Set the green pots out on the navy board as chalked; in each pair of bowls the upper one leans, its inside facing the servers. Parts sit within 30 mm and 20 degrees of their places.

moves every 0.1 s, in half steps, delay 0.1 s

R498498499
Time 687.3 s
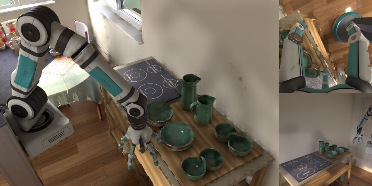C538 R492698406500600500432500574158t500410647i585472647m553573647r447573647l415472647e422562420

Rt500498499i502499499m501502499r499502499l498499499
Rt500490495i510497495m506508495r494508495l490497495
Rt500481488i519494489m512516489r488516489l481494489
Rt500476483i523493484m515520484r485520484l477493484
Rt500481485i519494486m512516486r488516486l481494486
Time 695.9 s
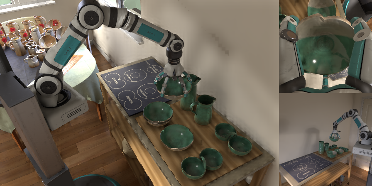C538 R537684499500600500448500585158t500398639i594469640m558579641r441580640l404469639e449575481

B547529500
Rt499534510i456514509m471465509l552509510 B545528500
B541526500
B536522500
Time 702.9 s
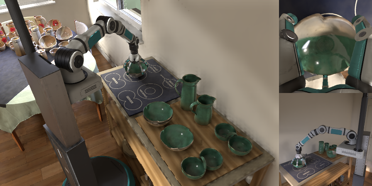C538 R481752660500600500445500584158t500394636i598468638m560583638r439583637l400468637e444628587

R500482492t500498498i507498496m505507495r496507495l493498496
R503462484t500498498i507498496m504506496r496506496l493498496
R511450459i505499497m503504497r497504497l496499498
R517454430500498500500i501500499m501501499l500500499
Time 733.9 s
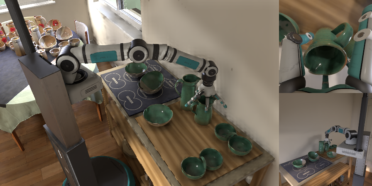C538 R589733516500600500512500599105t500438647i613463629m535548647r465548647l388464629e492635512

Rt500509500m494492500r506492500
Rt500511500m493491500r507491500
Rt500511500m494491500r507491500
Rt500507500m497496500r503496500
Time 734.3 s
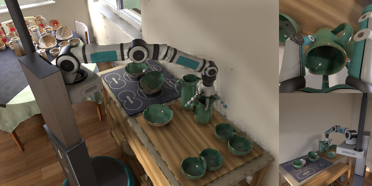C538 R589733516500600500512500599085t500448647i613463629m529540647r471541647l388464629e492635512

Rt500502499
Rt500514496i498501502m492490497r507489497l503501503
Rt500527491i495502504m486481493r514480493l506502505
Rt500533488i494502506m482476490r518475490
R497486501i494502505l506502505
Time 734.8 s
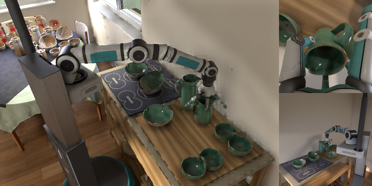C538 R589733516500600500512499599079t500452646i611464631m527538646r472539647l390464631e492635512

R497476501i494502505m482475489r518474489l506502505
R497460501t500531489i494502505l506502505
R496452501i494502505l506502504
R496448499i494502504l506502504
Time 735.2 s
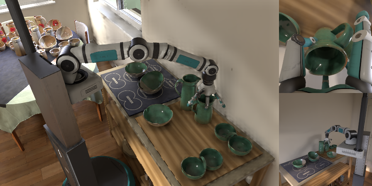C538 R589730516500600500512500599078t500453646i604466637m527538646r472539647l397467637e492632512

R496458499i497501502l507502504
R498474499m482475489l507502504
Rt500530489i497501502l506502504
Rl506502503
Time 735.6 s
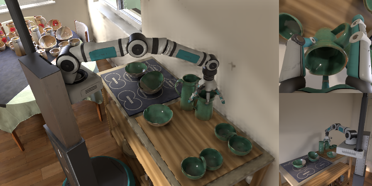C538 R589723516500600500512500599078t500453646i599468640m527538646r472539647l404469642e491627512

R496492501
Rr519474489l502501501
R496486501l502501500
R496466501
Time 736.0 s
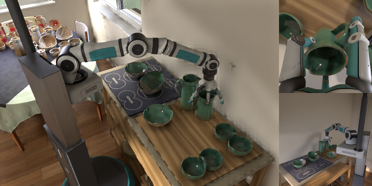C538 R589723516500600500512500599078t500453646i596469642m527538646r472539647l410471645e491627512

R496440499
R496410499
R496392501
R492382504500498500500m481476489
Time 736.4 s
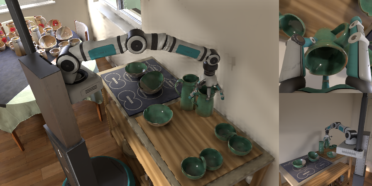C538 R589713516500600500512500599078t500453646i596469642m527538646r473539647l412472645e490621512

R489384509499494502500
R483384516500490500500
R478386523500488500500
R469390532500482500500
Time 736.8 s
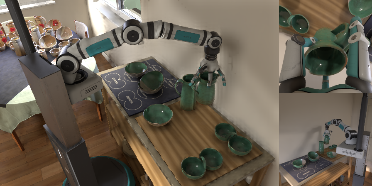C538 R587689518500600500508500600078t500453646i596469642m527538646r472539647l412471645e486608513

R462398541499476502500
R456410553499470502500
R451422562500466500500
R450438566500464500500
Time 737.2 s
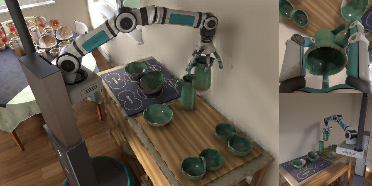C538 R580668527500600500490500600078t500453646i596469642m527538646r472539647l412471645e479594517

R450454568500462500500
R453470569500462500500
R455478570500462500500
R457488571501462503500
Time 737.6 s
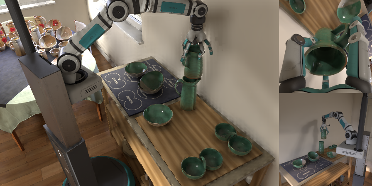C538 R570659542501600500463500593078t500453646i596469642m527538646r473539647l412472645e470584522

R459496573501464503500
R461504572500464500500
R463510572500462500500
R465516573500462500500
